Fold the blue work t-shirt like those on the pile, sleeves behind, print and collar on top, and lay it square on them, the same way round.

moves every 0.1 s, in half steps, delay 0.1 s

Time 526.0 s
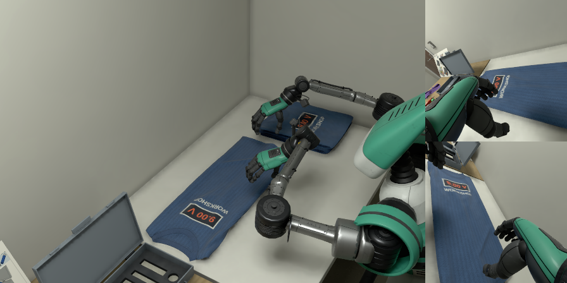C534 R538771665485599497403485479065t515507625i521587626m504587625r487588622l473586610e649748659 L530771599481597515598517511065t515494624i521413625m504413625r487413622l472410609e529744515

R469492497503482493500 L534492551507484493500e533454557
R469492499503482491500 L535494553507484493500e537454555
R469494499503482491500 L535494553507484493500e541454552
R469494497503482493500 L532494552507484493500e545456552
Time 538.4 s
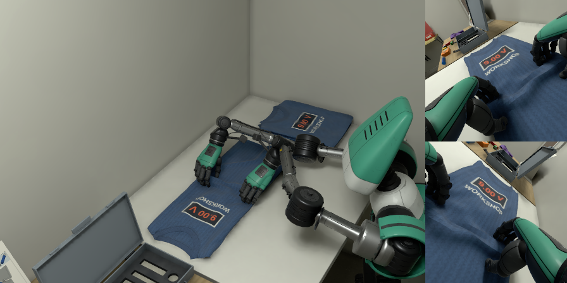C534 R485805635500600500442500418042t515521624i521577625m504579624r487577622l472579609e574783648 L518805613479597515569503573042t516480624i521424625m504421625r488421621l472421609e555757539

R498508502t500503500r500493500l500493500 L501508504t500498500i500503500r499508501l500506500
R498508502t499497502i500498500r500496500l500496500 Lt499502500i500501500r500505501l500503500
Rt499491502i500502500m500502501r500501500l500501500 Lt499507501i500498500m500499500r500500501l500499500
Rt499486502i500506501m500504501r500505500l500506500 Lt499510502i500495501m500498501r500497500l500495500
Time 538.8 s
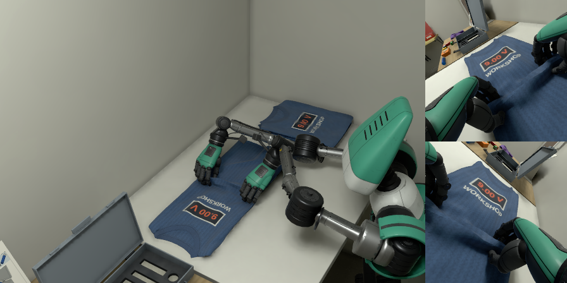C534 R484806635500600500442500418023t516533622i521569624m504571624r487571622l472572609e574783648 L518805613479597515569504573029t516472623i521429625m504426625r488427622l472427609e555757539

Rt499486502i500507501m500505501r500506500 Lt499509502m500497501r500496500l500495500
R500510502t500487502i500507501m500505501 Lt500506501r500496500
Rt500490501m500504501 Lt500504500
Rt500492501i501504501 Lr499497501
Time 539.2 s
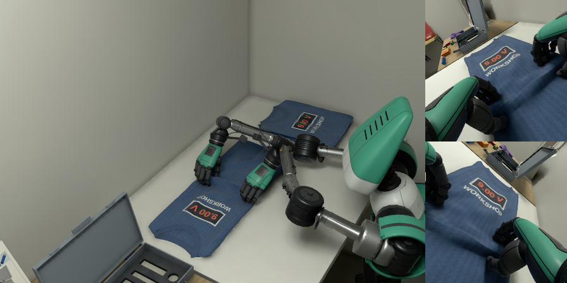C534 R485805635499600500442500418040t515521624i521575625m504575625r487576622l472578609e574783648 L519805613479597515569503573042t515481625i521425625m504425625r488425621l472422609e555757539

R498510502t500496501r500499500l501499500 L498510500t500501500i500501500r499498501
Rt500503500i500499500m500500501r500495500l501496500 Lt500499500m500501501r499500501l500501500
Rt501511499i500495499m500498500l500495500 Lt500495499i500502499r500504501l500505500
Rt501518497i500492499m500496500l500497500 L498508500t500491499i500504499m500501500r500505500l500506500
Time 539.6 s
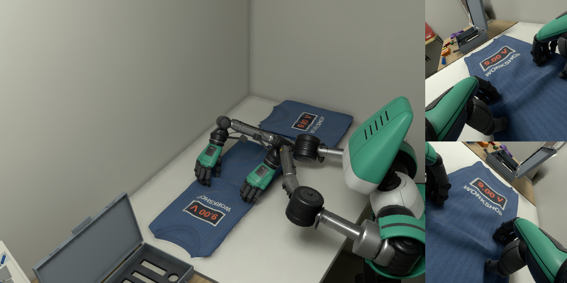C534 R485805635500600500442500418045t515517625i521577626m504577625r487575622l473577609e574783648 L519805613479597515569503573043t515483624i521425626m504425625r488425621l472422609e555757539

Rt501518496i500491499m500495499r500498500l500498500 Lt500489498i500505499m500502499l500505500
Rt501516496i500491498m500495499r500497500l500497500 Lt501486497i500507499m500503499r500504500l500503500
Rt500506499i500494499m500496500r500495500l500496500 L501508504t501489498i500506500m500504500r500505500l500503500
Rt500500501l500496500 Lt501489498i500507499m500504500l500503500
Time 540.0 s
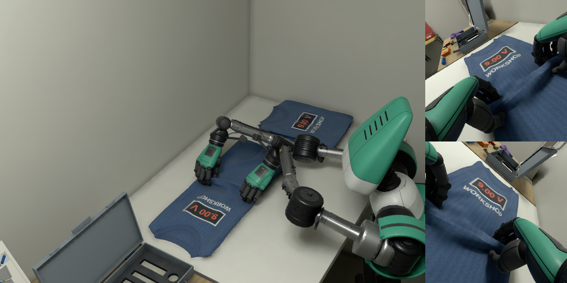C534 R484806635500600500442500418019t516536621i521568624m504571624r487571622l472572609e574783648 L518805613479597515569503573026t516471622i521431624m504428624r488428621l472428609e555757539

Rt500496502i500498501r500496500l500496500 Lt500495499m500504500r499505501l500503500
R498510502t500497501r500497500l500497500 Lt500497500i500504500m500504500r499505501l500504500
Rt500497501m500499501r500497500l500497500 Lt499501501i500501501r500505501l500504500
Rt500500501i500498500m500498501 L500510502i500502500r500504500l500504500
